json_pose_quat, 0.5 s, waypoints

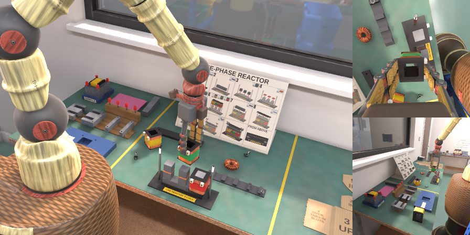R 384 -265 173, 1 -1 -100, -98 19 -1, 54. Base. Camera -445 -601 878, 75 35 -56, 46 -89 6
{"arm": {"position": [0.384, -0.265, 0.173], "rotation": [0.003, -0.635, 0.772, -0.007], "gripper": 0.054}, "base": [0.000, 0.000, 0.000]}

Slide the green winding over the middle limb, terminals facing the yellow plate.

{"arm": {"position": [0.344, -0.272, 0.167], "rotation": [-0.002, -0.723, 0.690, -0.003], "gripper": 0.045}}
